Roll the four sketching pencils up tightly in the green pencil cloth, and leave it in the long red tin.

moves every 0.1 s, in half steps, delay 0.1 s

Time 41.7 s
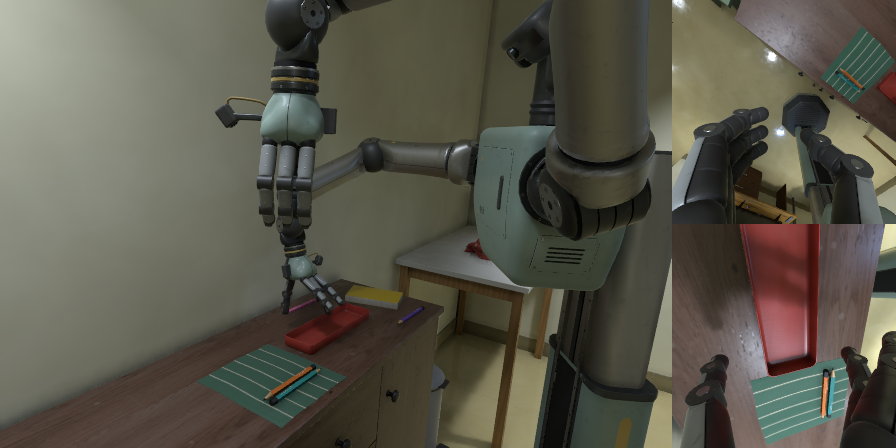C512 R490619533521597485579474444126t500425645i523602629m500574647r477602629e536517570 L492529388501600500507500600036t500528645i523474647m500474647r477474647e557453349

R519498632502500502500e542486540
R517500629503500503500
R516500629
R514514600502502500500
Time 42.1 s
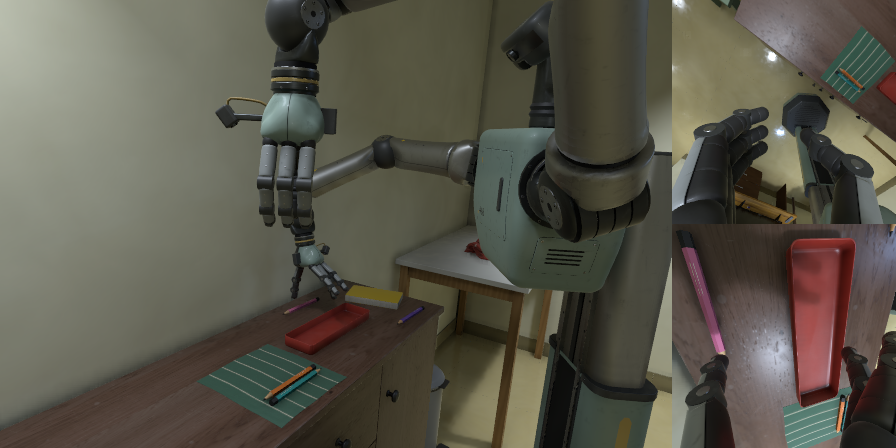C512 R494620561519597486579476444126t500425645i523602629m500574647r477602629e545515579 L492529388501600500507500600036t500528645i523474647m500474647r477474647e557453349

R510534564
R505532530502500500500
R502514509
R502500498
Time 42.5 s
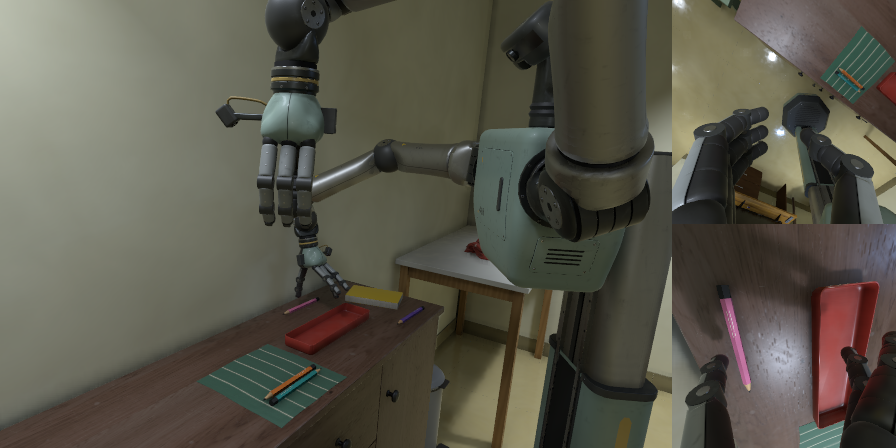C512 R495625571519597486579476443126t500425645i523602629m500574647r477602629e546518580 L492529389501600500507500600036t500528645i523474647m500474647r477474647e557453350

hold
hold
hold
R500498498
R499498496
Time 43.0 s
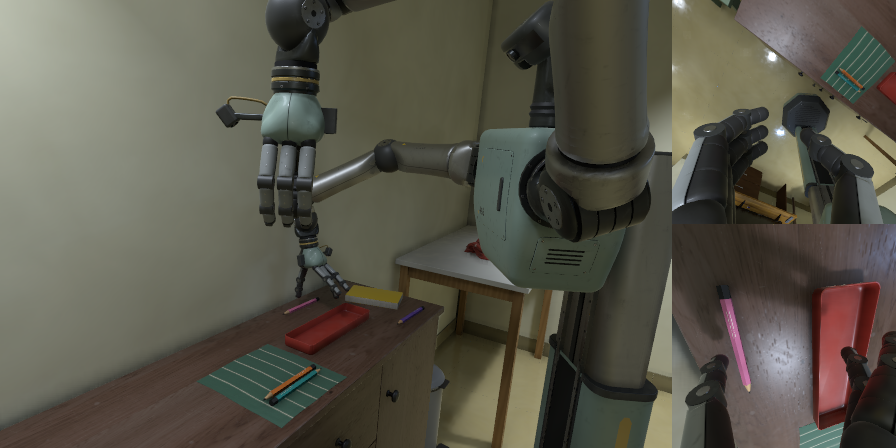C512 R495625570519597486579477443126t500425645i523602629m500574647r477602629e546518580 L492529388501600500507500600036t500528645i523474647m500474647r477474647e557453350

hold
hold
hold
hold
R502504498
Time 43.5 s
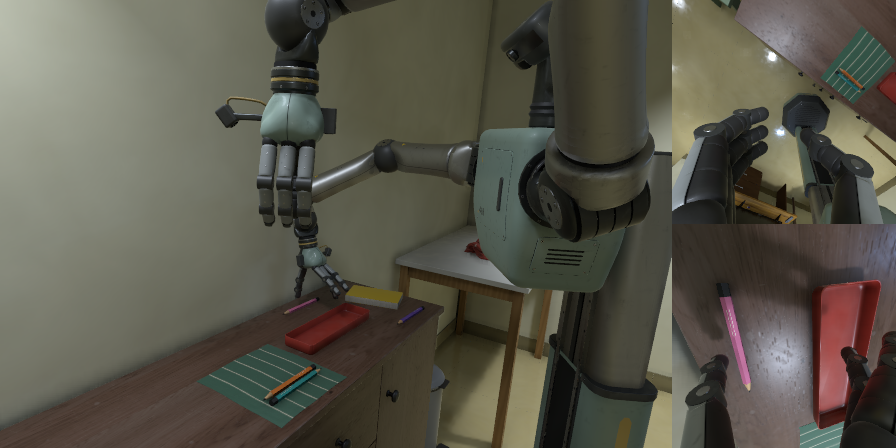C512 R495625570519597486579477443126t500425645i523602629m500574647r477602629e546518580 L492529388501600500507500600036t500528645i523474647m500474647r477474647e557453350

R502508500
R500510500
R500510498
R502510498
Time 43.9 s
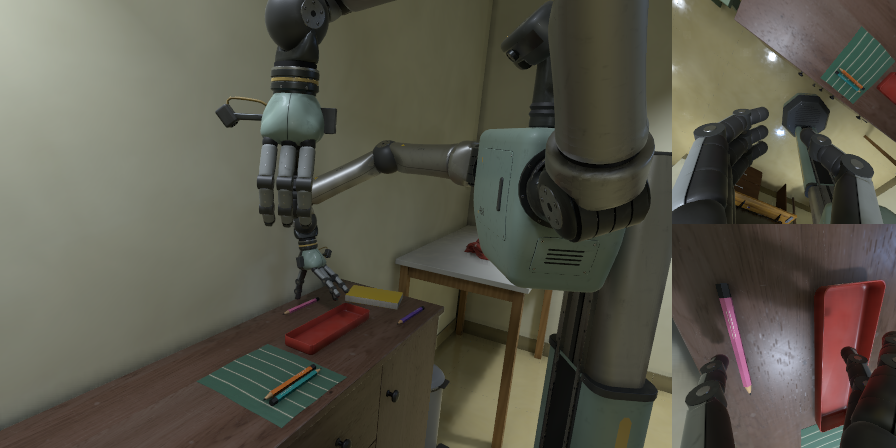C512 R495627570519597486579477443126t500425645i523602629m500574647r477602629e545519579 L492529388501600500507500600036t500528645i523474647m500474647r477474647e557453350

R502508498
R502508498
R502510498
R502510498
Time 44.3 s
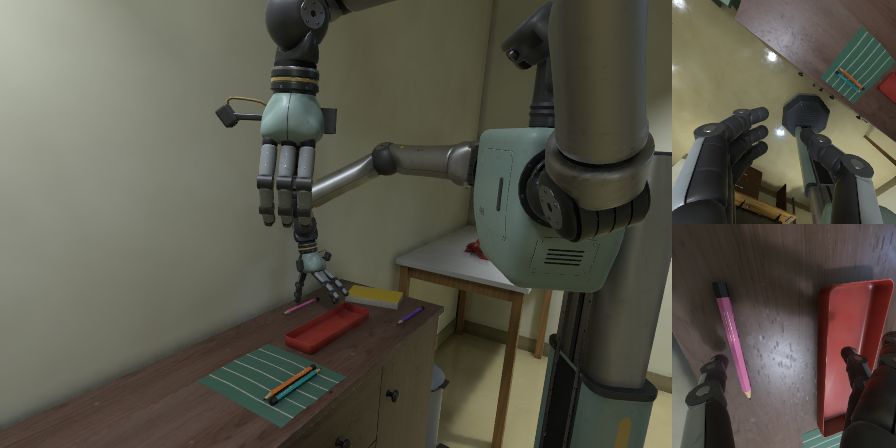C512 R495629570519597486579477443126t500425645i523602629m500574647r477602629e544520579 L492529388501600500507500600036t500528645i523474647m500474647r477474647e557453350

R502510498
R502510498
R502510498
R500508498
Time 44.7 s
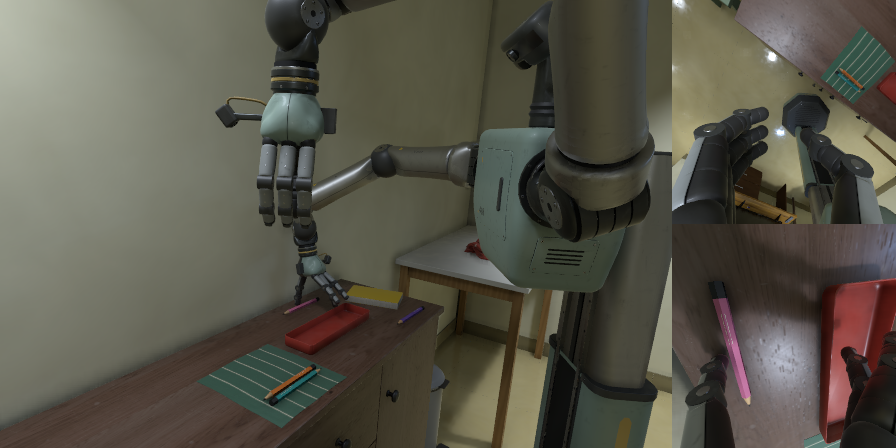C512 R495633570519597486579477443126t500425645i523602629m500574647r477602629e544522578 L492529388501600500507500600036t500528645i523474647m500474647r477474647e557453350

R502498498
Rt500499500
R502498500
hold
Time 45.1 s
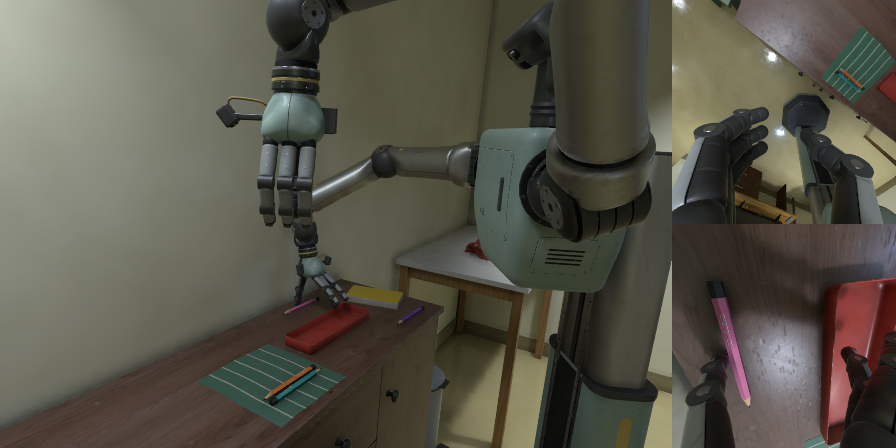C512 R495633570518597486579477443126t500424645i523602629m500574647r477602629e544522578 L492529388501600500507500600036t500528645i523474647m500474647r477474647e557453350

hold
hold
R504498499
R510498492t500501500
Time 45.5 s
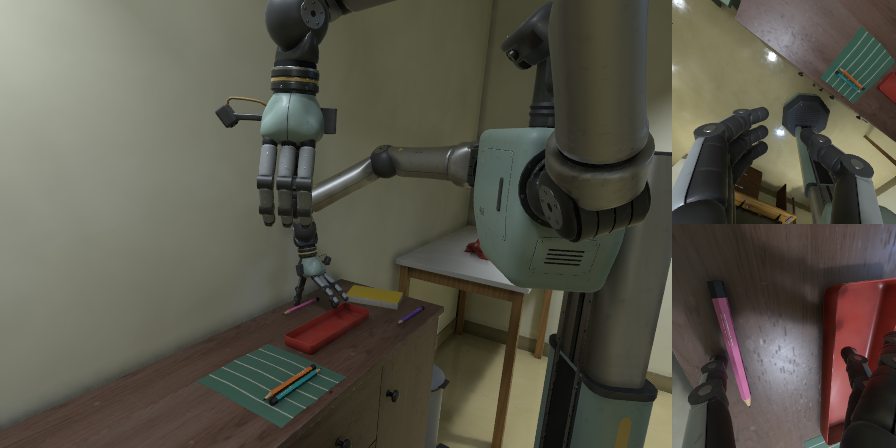C512 R495633570519597486579477443126t500424645i523602629m500574647r477602629e544522578 L492529388501600500507500600036t500528645i523474647m500474647r477474647e557453350

R517496488
R522496485
R522496485
R522498485
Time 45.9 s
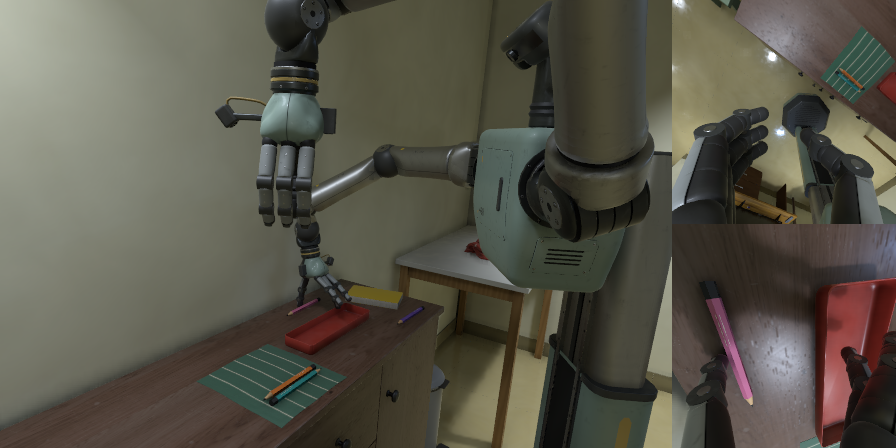C512 R498633568519597486579477443126t500425645i523602629m500574647r477602629e547521581 L492529388501600500507500600036t500528645i523474647m500474647r477474647e557453350

R522498485
R522498485
R522496485
R522498485
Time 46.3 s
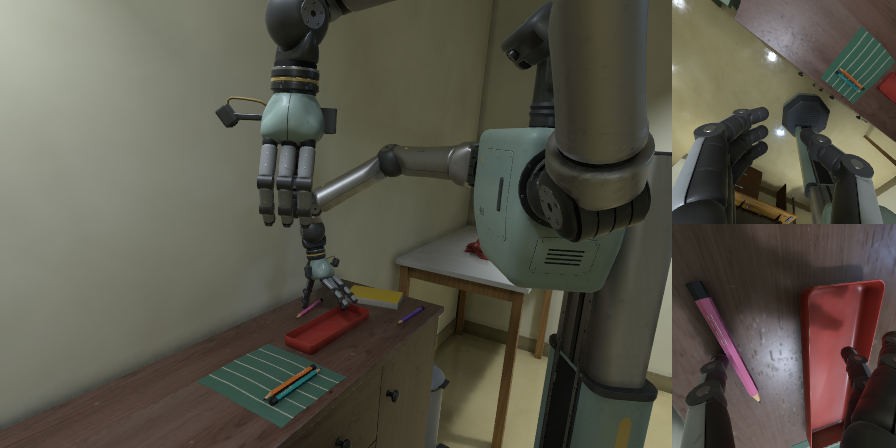C512 R502633565519597486579477443126t500425645i523602629m500574647r477602629e549521583 L492529388501600500507500600036t500528645i523474647m500474647r477474647e557453350

R520498486
R512494491
R504486499
R500468502
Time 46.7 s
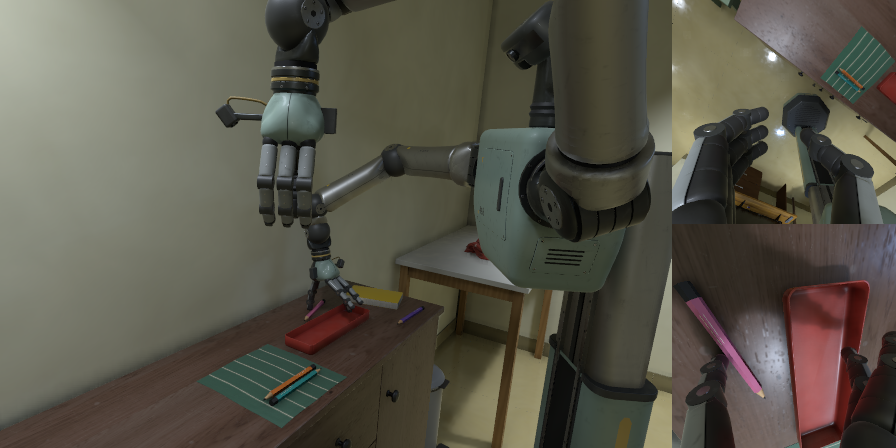C512 R505632562519597486579477443126t500425645i523602629m500574647r477602629e552521584 L492529388501600500507500600036t500528645i523474647m500474647r477474647e557453350

R498456502
R498466500
hold
hold
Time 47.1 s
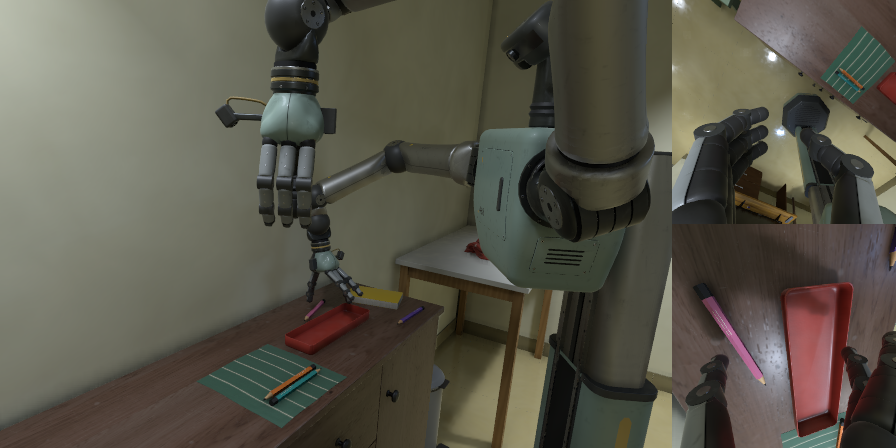C512 R505625563519597486579477443126t500425645i523602629m500574647r477602629e554518585 L492529388501600500507500600036t500528645i523474647m500474647r477474647e557453350

hold
R500490500502500500500t500503500m500496500
R499484504t500507500m500493500
R492484508502500502500t500509500m500491500
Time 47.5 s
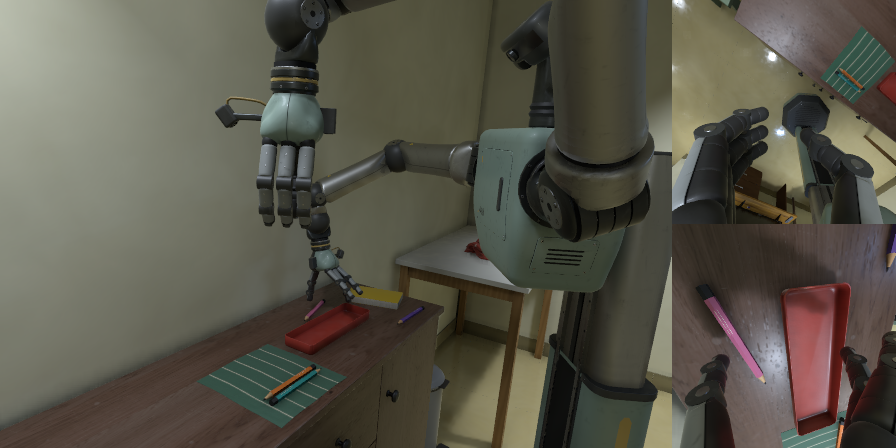C512 R504624563519597487579477443123t500428645i523602629m500570647r477602629e554517585 L492529388501600500507500600036t500528645i523474647m500474647r477474647e557453350

R489490514502500502500t500510500m500490500
R484494517503500505500t500509500m500490500
R483498519t500508500m500490500
R483500519503502503500t500506499m500489500
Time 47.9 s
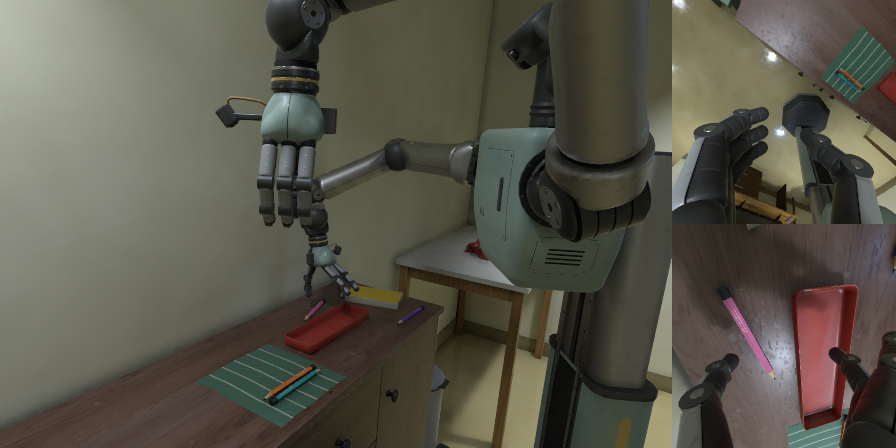C512 R501623567516598488579480442100t500439646i523602629m500557647r477602629e553517585 L492529388501600500507500600036t500528645i523474647m500474647r477474647e557453350

R484500517503502503500t500506499m500489500
R487502513503500505500t500506499m500489497
R489504512t500508500m500489493
R492506508502500502500t500508500m500489489
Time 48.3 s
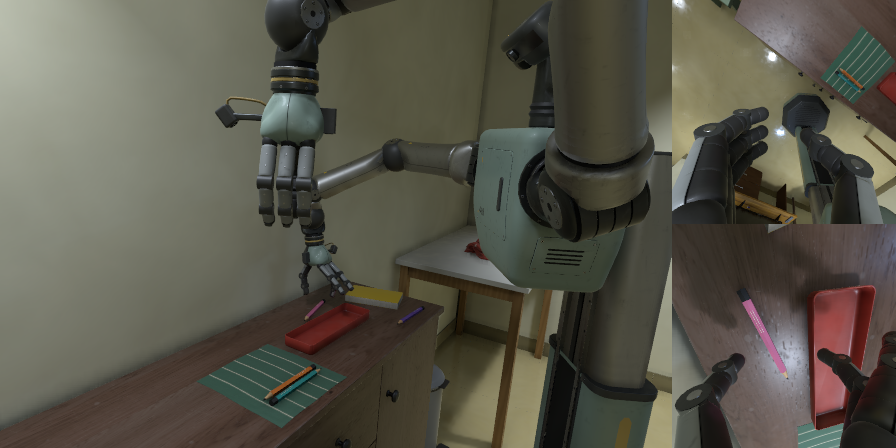C512 R497624571514599490579483442078t500446645i523602629m500542644r477602629e552517584 L492529388501600500507500600036t500528645i523474647m500474647r477474647e557453350

R492508506502500502500t500509499m500490487
R497508505t500509496m500490491
R497510503t500509492m500490495
R498510502t500509489m500490498
